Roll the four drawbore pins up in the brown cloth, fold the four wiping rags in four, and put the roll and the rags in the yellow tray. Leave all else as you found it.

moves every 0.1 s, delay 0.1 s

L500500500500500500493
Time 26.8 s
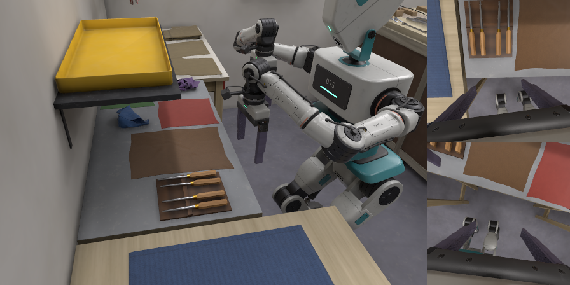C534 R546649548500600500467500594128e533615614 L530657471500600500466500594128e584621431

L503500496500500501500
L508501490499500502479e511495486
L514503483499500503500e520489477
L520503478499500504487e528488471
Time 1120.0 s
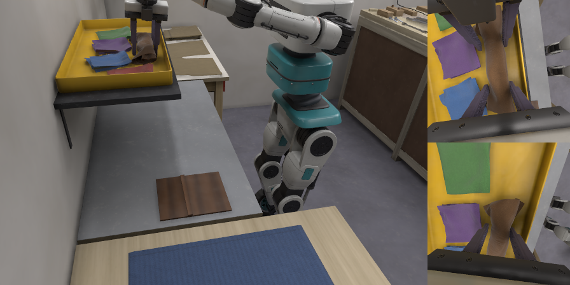C534 R436599555491598485597512521058e494557614 L442599526485598510597513521058e521556501

R499499500
L499499499
hold
R500499500
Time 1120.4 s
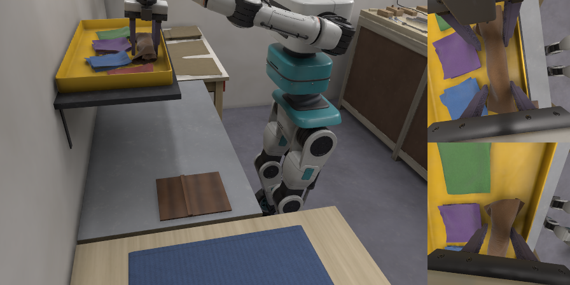C534 R436599555491598485597512521062e495557613 L442599526485598510597513521062e521556502

hold
hold
hold
R500499500 L500499500
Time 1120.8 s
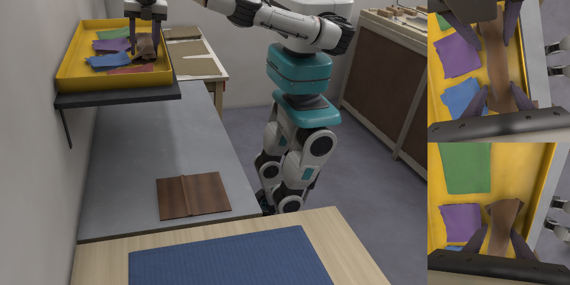C534 R436599555491598485597512521062e495556613 L442599526485598510597513521062e521556502

R500498500 L500498500500500500503
R500496500500500501500 L501496501
R500495500500500501503 L501495501499500501500
R501494500 L501494500
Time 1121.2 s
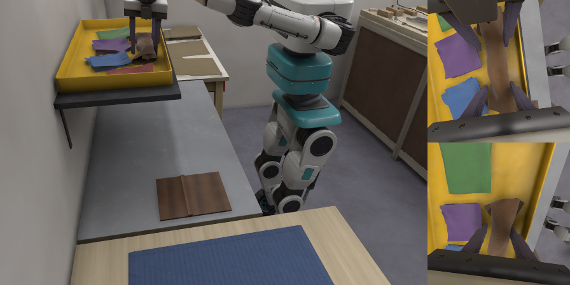C534 R436598555490598485597513521062e495556613 L442598526485598510597513521062e521556502

R502494500500500500505 L501494499500500501506
R502493500 L501493500
R502491500499500501500 L502491501
R502490500 L502490501500500501500
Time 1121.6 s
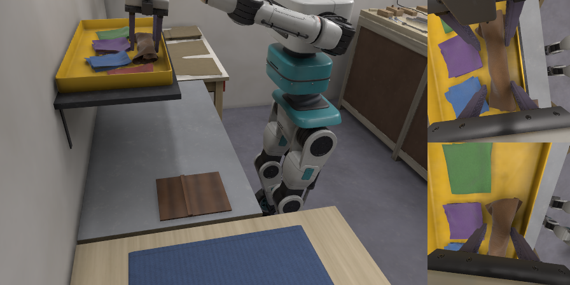C534 R436595555489598485597514521067e495554613 L442595526483598509597514521068e522554501

R501489501500500501505 L502489501500500501505
R501488500500500502500 L502488500500500501500
R502488500 L502488500499500502500e503490498
R502486501499500502500 L501486500499500502500
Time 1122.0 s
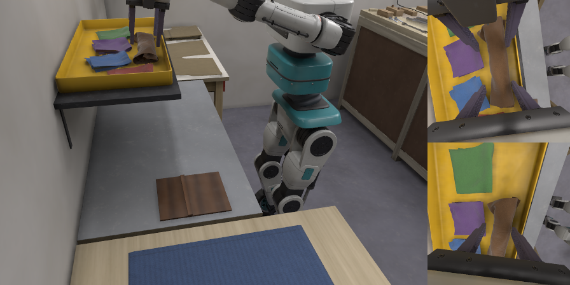C534 R437591555487598485596516521072e496552614 L443590527482598509596516521073e523552501

R502484501499500502504 L502484500500500502504
R502483502500500502500 L503483500499500502500
R502482503501500503500 L504482499499500503500
R503480509500501504500 L506481497498500504500
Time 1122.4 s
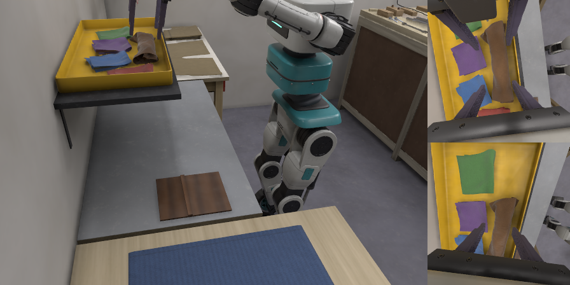C534 R438583556484597484596519521076e497549615 L444583526478597507596520521077e524548501

R503479516500501505503 L508478493498500504503
R503477522501500505500 L510476491498500504500
R504476524501500504500 L511476489498499504500
R504480520500500503500 L510481490498499503500
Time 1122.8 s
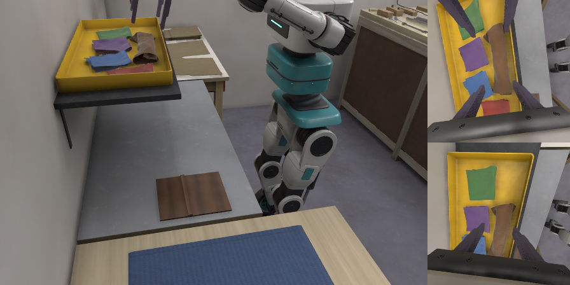C534 R439574562477596485594526520079e498545623 L447574524473596505594526520080e528544495

R502486515500500502500 L508487493
R500493508 L504493497
L501498499500501500500
hold
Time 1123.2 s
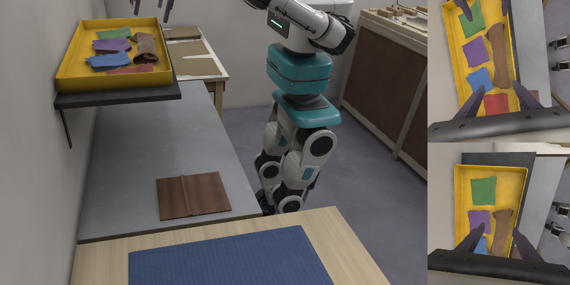C534 R440568569474595485594529520079e498542629 L451568521470595503593529521080e530541491

hold
R508500506500500501504 L509500497499499500504
R516500513501501501511 L519501494499499500511e511498475
R523500520501501501500 L529500490499500501500
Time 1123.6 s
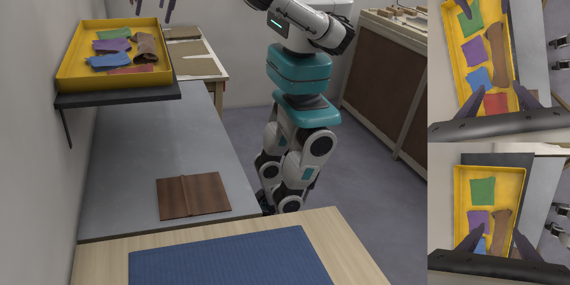C534 R442568571473595486593530520079e498542631 L453568520470595502593529521080e531541489

R529499523501500501509e508495539 L536499488499500501517
R531500525501500501500e515489542 L539499488498500501500
R531500526501500501507e516491538 L540500488498500500507e522499470
R531500526501500500500e513497533 L539500487499499500500e525495473
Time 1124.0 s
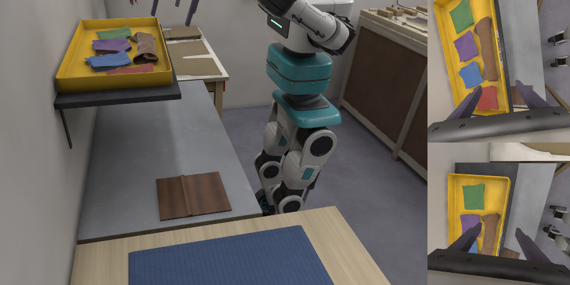C534 R453568579470595487593532520096e501540647 L467568515467594500593532520097e539541473

R530501526501501500507e514498531 L538501487499499499507e528492475
R530503526502501500500e514499529 L539503488499500498500e526495478
R530505527502500499507e516500528 L540505488498500498507e524500479
R530507527502500498500e516502527 L539507487e527498481
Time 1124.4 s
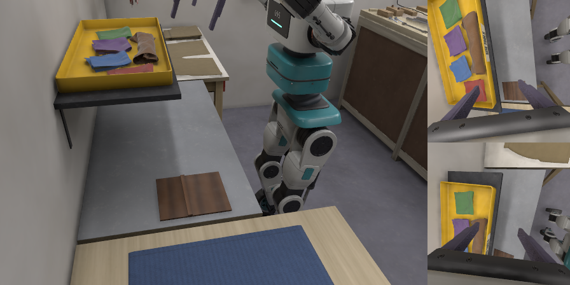C534 R468569592468594489592533520117e508540662 L486569509467594497592533520117e551539462

R530508527502501498507 L538509487499499498507e529498481
R530510527502501499500 L538510488499499498500e525503482
R528511526502501499504 L537511488499500498504e522507484
R522509521 L529510490499500498500
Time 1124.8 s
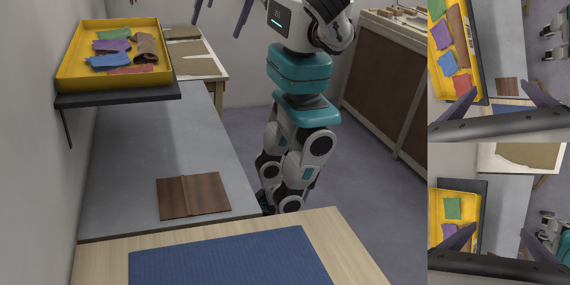C534 R479572603469595492593532520124e515542674 L501572505468595495592532520125e563540453

R515507515501500499500 L520507493499499498500
R507504508501500499500 L509503497
hold
L500500500
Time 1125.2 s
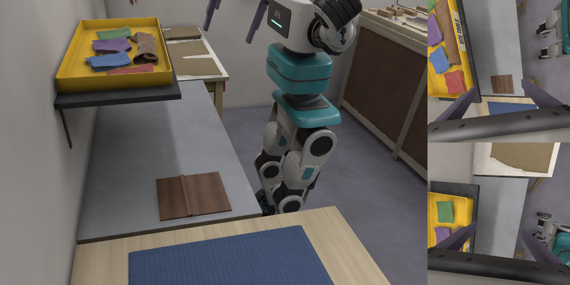C534 R486575610470595493593531520128e518545681 L510575502469595494593531521128e569542449

hold
hold
hold
hold
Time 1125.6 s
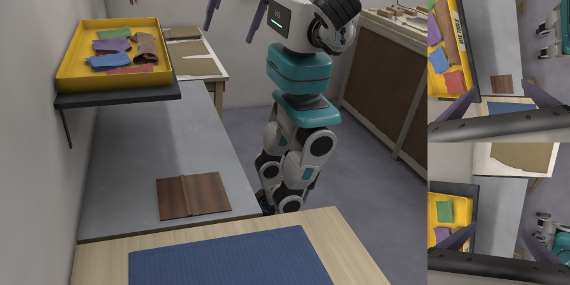C534 R486575610470595493593531520128e518545680 L510575502470595494593531521128e569542449

hold
hold
hold
hold
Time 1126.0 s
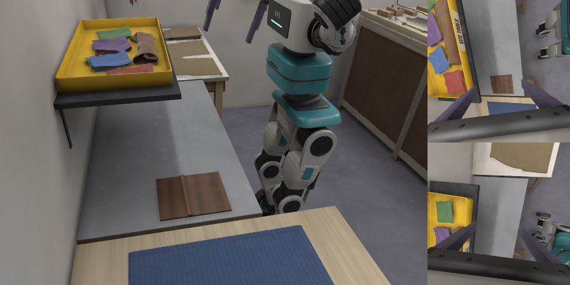C534 R486575610470595493593531520128e518545680 L510575502470595494593531521128e569542449

done
